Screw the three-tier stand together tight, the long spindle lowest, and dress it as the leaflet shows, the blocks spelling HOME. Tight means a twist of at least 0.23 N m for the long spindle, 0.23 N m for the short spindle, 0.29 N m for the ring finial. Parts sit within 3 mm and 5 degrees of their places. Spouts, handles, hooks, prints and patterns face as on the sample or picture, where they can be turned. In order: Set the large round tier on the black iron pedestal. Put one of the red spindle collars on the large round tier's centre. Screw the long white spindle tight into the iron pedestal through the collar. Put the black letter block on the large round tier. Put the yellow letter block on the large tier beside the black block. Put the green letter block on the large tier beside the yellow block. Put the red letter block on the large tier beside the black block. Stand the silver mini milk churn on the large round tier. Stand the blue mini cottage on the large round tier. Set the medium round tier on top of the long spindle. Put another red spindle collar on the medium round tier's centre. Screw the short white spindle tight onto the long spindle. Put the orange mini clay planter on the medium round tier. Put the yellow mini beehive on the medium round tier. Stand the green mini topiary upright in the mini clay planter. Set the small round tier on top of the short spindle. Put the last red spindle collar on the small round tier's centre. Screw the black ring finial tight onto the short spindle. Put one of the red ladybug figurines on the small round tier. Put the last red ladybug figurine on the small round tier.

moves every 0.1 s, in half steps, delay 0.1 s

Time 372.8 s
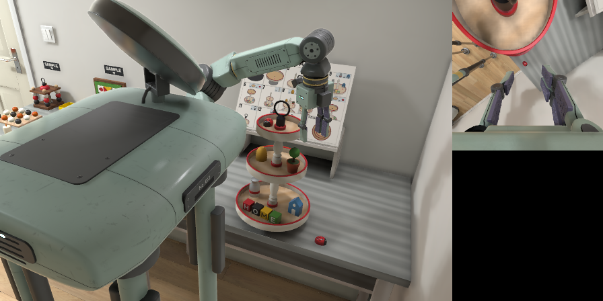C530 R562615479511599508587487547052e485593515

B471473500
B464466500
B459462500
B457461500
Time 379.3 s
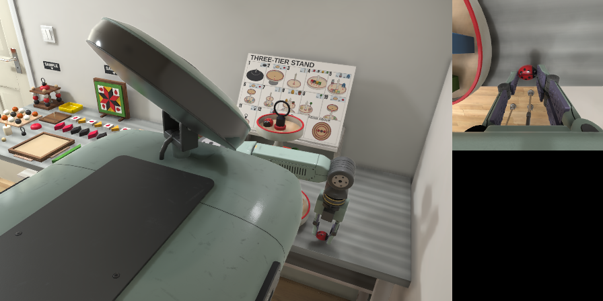C530 R578692464498599515588509453035e491635478

R494420504496534500500
R493416506496538500500
R491416505497540501500e483454489
R493418508497540501500e482442485
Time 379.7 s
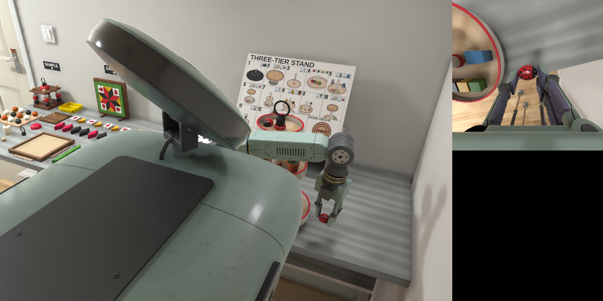C530 R577675465502599512573507432035e489629477

R492418510497538501500
R492418510498538499500
R491420512498540499500
R491418512498540499500
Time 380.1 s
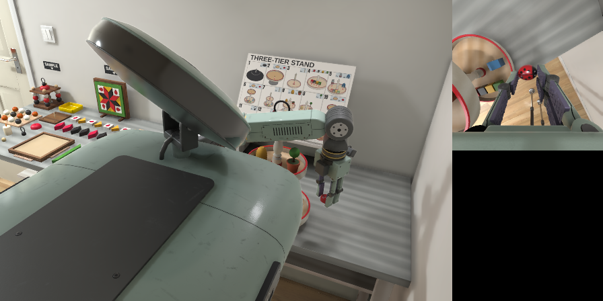C530 R575658467505599510552506415035e486620474

R491416512500540500500
R491418512500538500500
R491420512501538498500
R489422513501540498500
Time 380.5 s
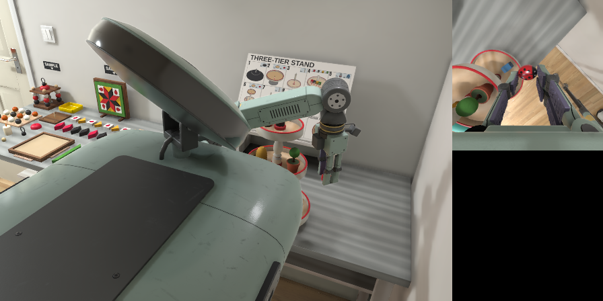C530 R573641469508599507525505403035e485615473

R488422515501540498500e494460483
R488424515501540498500e495458481
R485424516503540497500
R485432518503538497500
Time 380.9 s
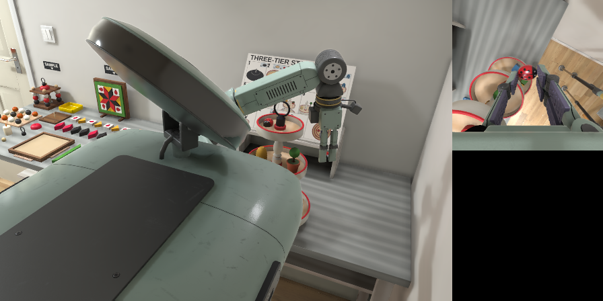C530 R570624472511599505497505400035e484608470

R483436521503540497500
R478444524503540497500e497482490
R471454530503538497500e484482487
R464468537503538497500e472486489
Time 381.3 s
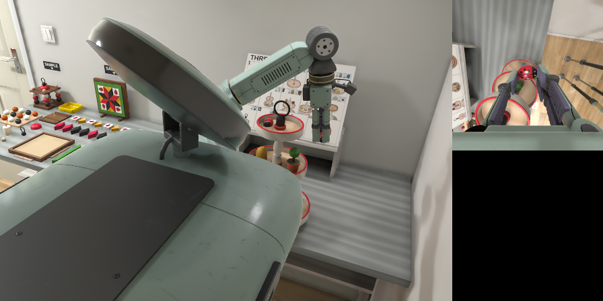C530 R566612477515599503470508405035e485605468

R457480545503540497500e467490491
R452490550503538499500e464488488
R450494551501538503500e468484483
R456496547501534503500e476482484
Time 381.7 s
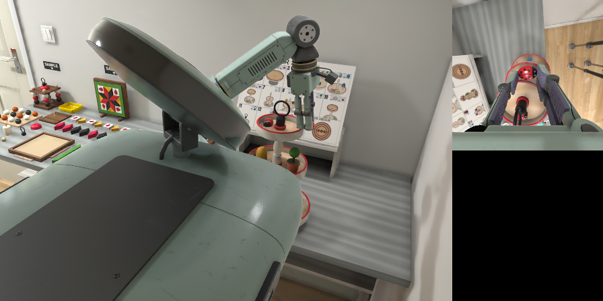C530 R557608486517598500445510417035e478602466

R461500539500530504500e482484486
R475504527501520503500e488490491
R486506514501512503500e494498498
R495504507500506500500e498500499
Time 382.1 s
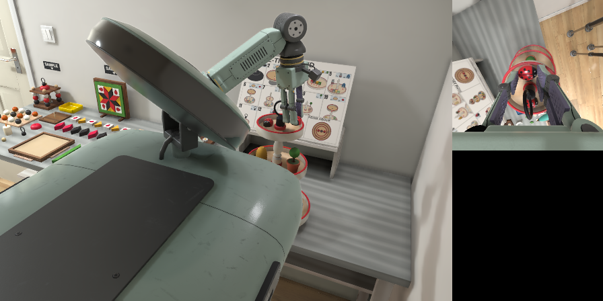C530 R551608493515599497431509428035e475599463

R499500502500502500500
R500500500
hold
hold
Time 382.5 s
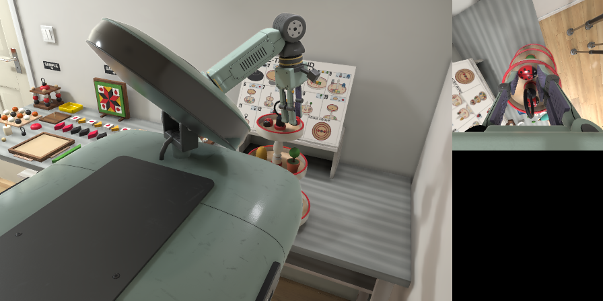C530 R550608494515599497429509430035e474599463

hold
R495506502
R491514507501500503500
R491526505
R497534501
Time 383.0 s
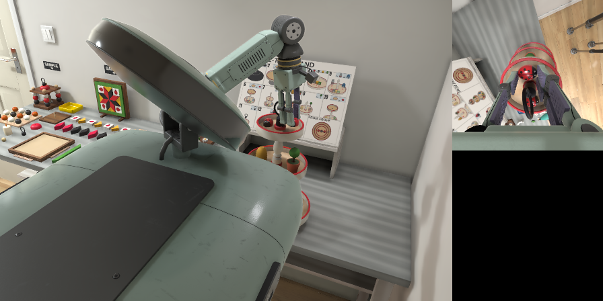C530 R549610495514599498429509430035e473600463

R500530500
R499522502
R500512500
R500506500500500500510
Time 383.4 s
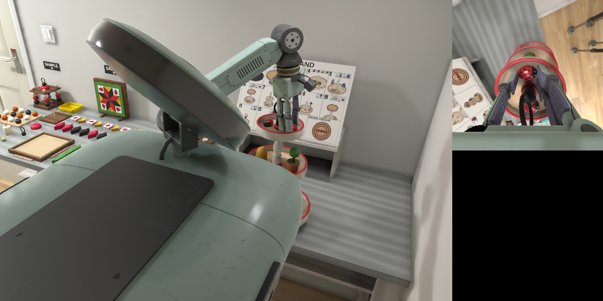C530 R549616494514599498429508430035e471603464

R500502500500500500507
hold
hold
hold
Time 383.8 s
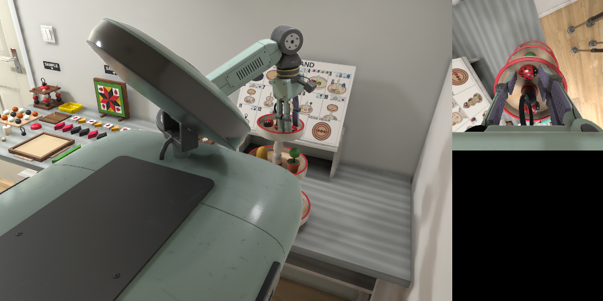C530 R549616495514599498429508430042e470603465

hold
hold
R500498500
R499486502
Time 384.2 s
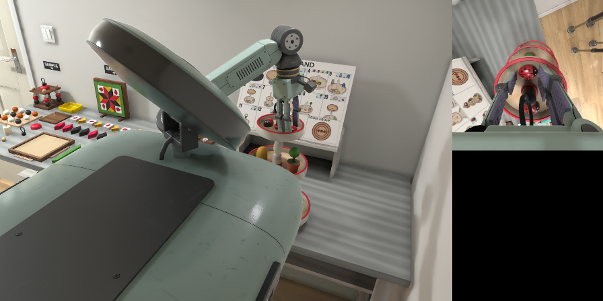C530 R549616495514599498429508430042e470603465

R499472502501500498500
R497458501502500494500
R495454496506500490500
R496458483507500488500
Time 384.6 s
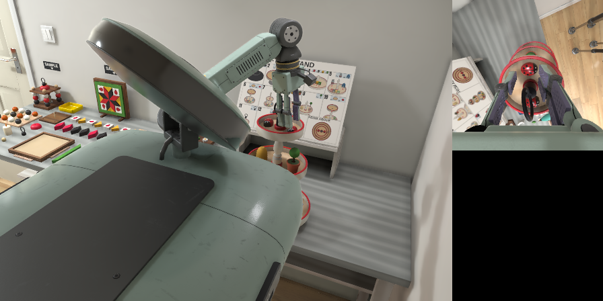C530 R549610495516599499430511430042e471601464

R497470464506500490500
R495484440
R491498419
R485508406497500503500
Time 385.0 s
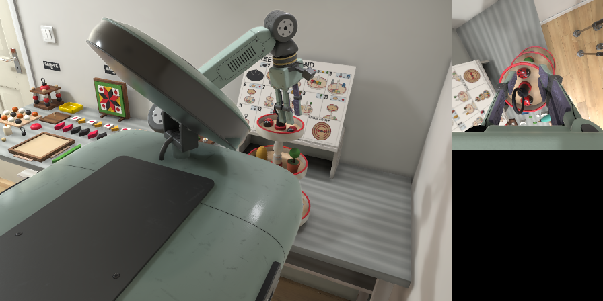C530 R547605486522597503431518430042e467600461

R481516405493500506500
R482520415492500510500
R486522432493500512500
R492518456494500509500
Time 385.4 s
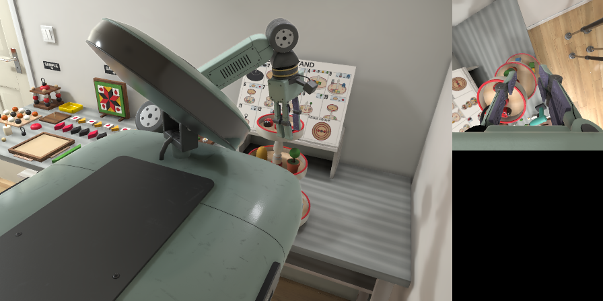C530 R544608468518598500430513430042e460599458

R495516474496500505500
R497510490497500503500
R499504497
hold
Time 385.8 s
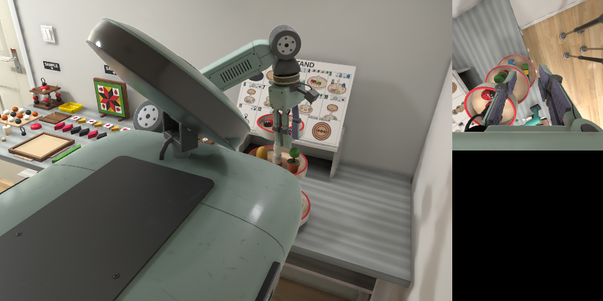C530 R543611463514599498430509429042e458599457

hold
hold
hold
hold
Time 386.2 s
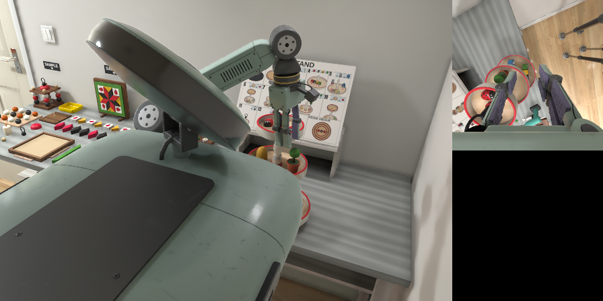C530 R543611463514599498430509429042e459599458

hold
hold
hold
hold
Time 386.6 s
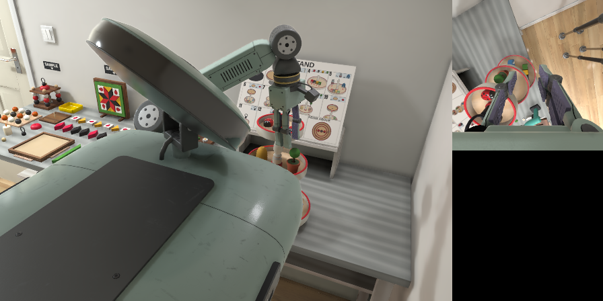C530 R543611463514599498430508429042e459599458

done
